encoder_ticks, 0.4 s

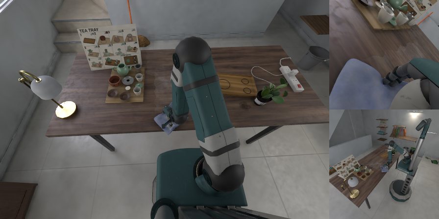R joints -21 49 137 -42 0, 416 152 24, -2 -1 -100, 93 36 -2, 95, tips 16 -8 123, 21 99 126, 5 106 125. Torso joints 663. Base. Head 0 60. Camera 6 173 848, 50 0 -87, 0 -100 0
1810,2605,3611,1570,2045,95,16,-8,123,21,99,126,5,106,125,663,0,0,2048,2049,2730

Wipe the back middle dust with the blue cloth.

1927,2610,3624,1558,2046,94,16,-7,123,22,92,128,5,110,124,662,0,0,2048,2050,2730
